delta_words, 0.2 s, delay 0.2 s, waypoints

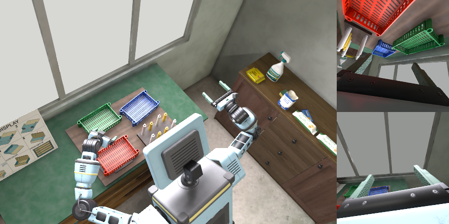R 448 1213 923, -61 7 79, 77 -17 61, 110. L -111 1533 763, 26 67 69, -93 -1 37, 110. Base. Camera 2545, 14 84 52, 99 -16 0

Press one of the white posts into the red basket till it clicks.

R right 1 near 1 tipaway 0 L left 39 down 8 away 11 tipaway 1 cw 16 tipleft 27 B500500500
